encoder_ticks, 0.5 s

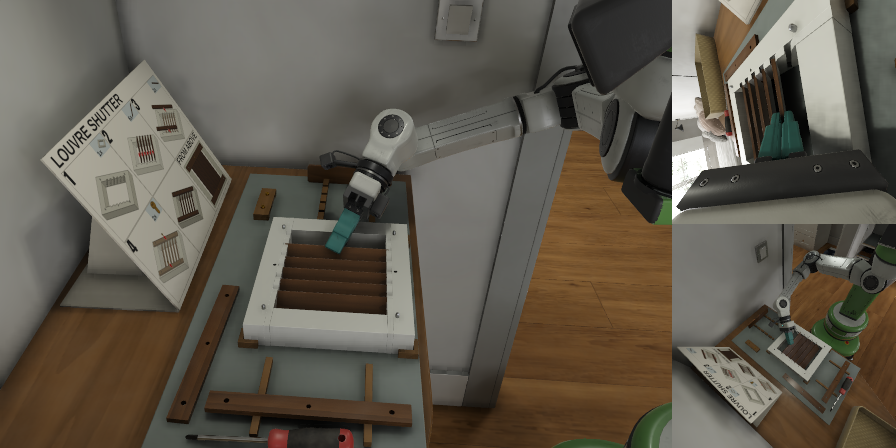R joints 108 78 -114 101 -53 50 -16, 680 -219 52, 46 61 -64, -5 -70 -71, 5. Torso joints 364. Base. Camera 706 558 617, -3 -83 -56, -100 2 2
3273,2931,753,3198,1442,2612,1871,5,364,0,0,2048

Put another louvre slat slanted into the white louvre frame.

3271,2930,750,3198,1440,2610,1874,20,364,0,0,2048
